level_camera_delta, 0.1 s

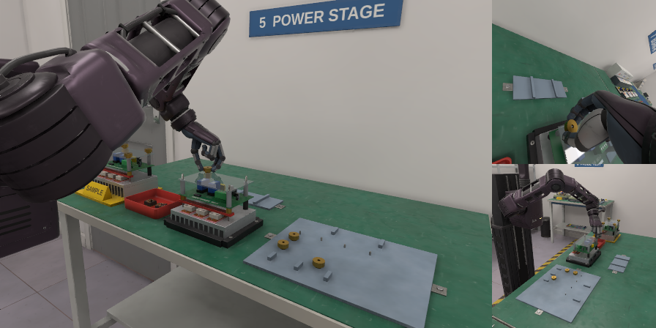R -93 200 771, 0 100 0, 100 0 10, 18, tips 12 25 104, 20 54 104, 5 56 105, -8 36 47, -18 35 43. Base. Camera 324, 1 24 97, 100 -2 0

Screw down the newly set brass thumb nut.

R501499500500443500504t500499500i500501500m501502500r500499500l501499501 B500500500
